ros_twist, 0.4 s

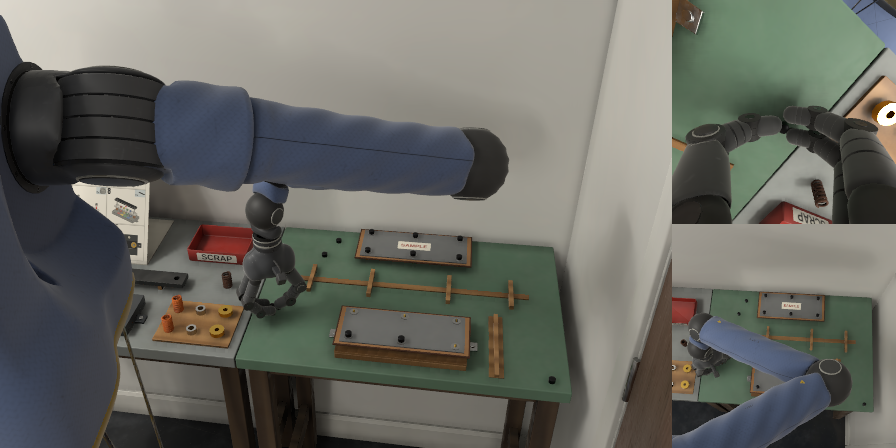R 489 -340 841, 1 1 -100, -39 92 1, 3, tips 0 -14 159, 15 9 158, -15 14 161. Base. Camera -705 -554 1909, 82 5 -57, 4 -100 -3

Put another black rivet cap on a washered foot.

twist: {linear: {x: -0.019, y: -0.117, z: 0.099}, angular: {x: -0.01, y: -0.01, z: -0.12}}
gripper: {position: 0.000}
thumb: {thumb_x: 0.000, thumb_y: 0.000, thumb_z: 0.000}
index: {index_x: 0.000, index_y: 0.000, index_z: 0.000}
middle: {middle_x: 0.000, middle_y: 0.000, middle_z: 0.000}
cmd_vel: {linear: {x: 0.000, y: 0.000}, angular: {z: 0.000}}
